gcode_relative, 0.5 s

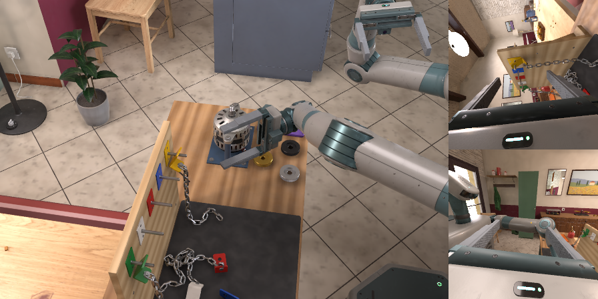R 382 -132 538, -16 98 -7, 98 15 -13, 128. L 771 -3 263, 75 66 0, 0 1 -100, 128. Base. Camera 608 865 1203, 13 -67 -73, -98 -19 0

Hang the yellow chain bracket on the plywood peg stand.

T2 G91 G1 X-5.5 Y-0.5 Z1.3
